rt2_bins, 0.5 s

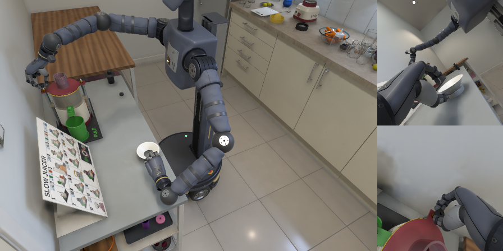R 741 -137 1024, 3 -3 -100, 100 0 3, 15, tips 15 31 124, 23 57 125, 6 64 125, -10 43 56, -22 42 51. L 363 340 802, 0 -81 -59, 0 59 -81, 30, tips 15 -24 124, 23 -69 126, 6 -69 125, -10 -40 66, -21 -39 60. Base. Camera 560 1033 1718, -34 -63 -69, -90 44 4

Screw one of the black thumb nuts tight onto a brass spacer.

0 129 128 123 128 128 128 255 128 128 128 128 128 128 128 128 128 128 128 128 128 128 128 128 128 128 128 128 128 176 128 128 128 128 128 128 128 128 128 128 128 128 128 128 128 128 128 128
